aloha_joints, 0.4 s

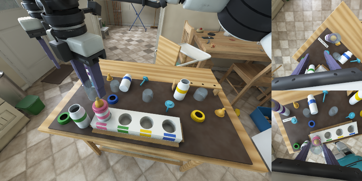R joints 118 -12 -93 67 -61 93 -68, 390 133 1071, 1 0 -100, -55 -83 0, 55. L joints 112 37 -98 64 103 -102 -111, 560 300 1067, 0 0 -100, 67 -74 0, 66. Torso joints 339. Base. Head 0 46. Camera 150 1 1309, 70 0 -72, 0 -100 0
[1.951, 0.654, -1.709, 1.112, 1.804, -1.787, -1.938, 0.51, 2.067, -0.211, -1.621, 1.167, -1.073, 1.623, -1.181, 0.43, 0.339, 0.000, 0.000, 0.000, 0.002, 0.798]

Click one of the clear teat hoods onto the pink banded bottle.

[1.951, 0.654, -1.709, 1.112, 1.804, -1.787, -1.938, 0.51, 2.035, -0.210, -1.629, 1.191, -1.092, 1.601, -1.226, 0.31, 0.339, 0.000, 0.000, 0.000, 0.002, 0.798]
